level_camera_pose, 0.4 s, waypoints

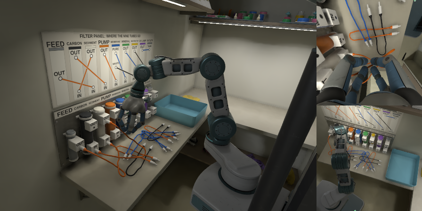R -97 445 729, -16 98 -13, 19 -10 -98, 17, tips 0 -18 157, 18 0 157, 0 18 157, -18 0 158. Base. Camera 1472, 3 40 92, 100 -8 0
R476611432484598487519490402017t500500500i500500500m500500500r500500500 B500500500

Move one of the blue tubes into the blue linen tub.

R478638433495597476553483417018t500499500m500501500
